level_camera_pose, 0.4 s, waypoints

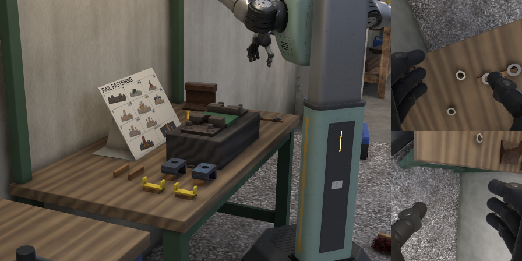R 547 487 2740, -58 81 -8, -80 -55 24, 73, tips 0 -46 145, 23 45 147, 0 45 147, -23 45 147. L 309 498 2707, 4 96 27, 64 18 -74, 74, tips 0 47 145, 23 -45 146, 0 -45 146, -23 -45 146. Base. Camera 752, 0 30 95, 100 0 0
R637622935442581492420445524073t500500500i500500500m500500500r500500500 L577625927504596527564518426074t500500500i500500500m500500500r500500500 B500500500

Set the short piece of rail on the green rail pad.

R614627935440580500421440492074 L560627932501598522590509458074
